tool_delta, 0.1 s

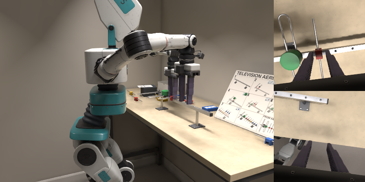R 214 273 1066, 0 100 0, 41 0 -91, 46. L 208 337 1423, 0 100 0, 40 0 -92, 38. Base. Camera 452, 0 21 98, 100 1 0

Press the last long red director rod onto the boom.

R500500500 L500500500500500500500 B500500500
